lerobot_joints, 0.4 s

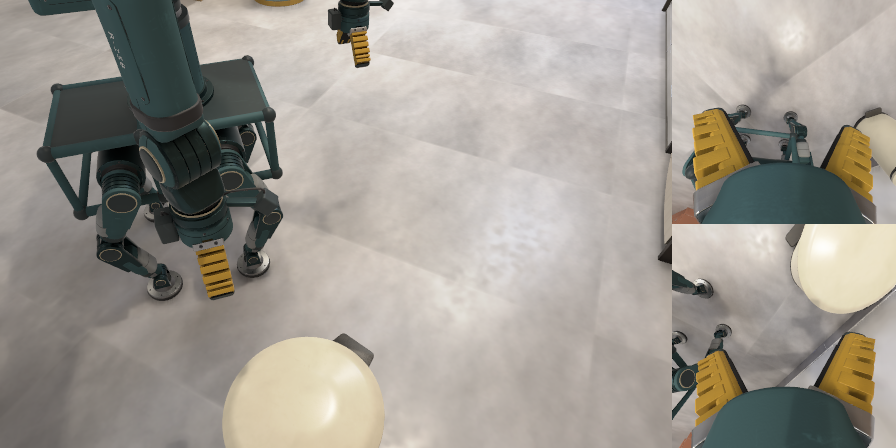R joints 89 55 0 104 -28 1 -61, 69 -582 557, 0 0 -100, 0 -100 0, 87. L joints -32 87 -16 92 -5 12 35, 461 -59 561, 0 0 -100, 0 -100 0, 87. Torso joints 38. Camera 110 -1012 1055, 21 65 -73, 95 -31 0
{"right_j1.pos": 88.9, "right_j2.pos": 55.4, "right_j3.pos": -0.1, "right_j4.pos": 104.0, "right_j5.pos": -27.5, "right_j6.pos": 0.6, "right_j7.pos": -61.5, "right_grip.pos": 100, "left_j1.pos": -32.3, "left_j2.pos": 87.5, "left_j3.pos": -16.4, "left_j4.pos": 91.5, "left_j5.pos": -4.5, "left_j6.pos": 11.6, "left_j7.pos": 34.7, "left_grip.pos": 100, "t1.pos": 37.6}

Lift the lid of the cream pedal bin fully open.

{"right_j1.pos": 88.9, "right_j2.pos": 55.3, "right_j3.pos": -0.1, "right_j4.pos": 104.1, "right_j5.pos": -28.4, "right_j6.pos": 0.6, "right_j7.pos": -60.6, "right_grip.pos": 100, "left_j1.pos": -32.4, "left_j2.pos": 87.4, "left_j3.pos": -16.3, "left_j4.pos": 91.6, "left_j5.pos": -4.6, "left_j6.pos": 11.5, "left_j7.pos": 34.7, "left_grip.pos": 100, "t1.pos": 26.6}
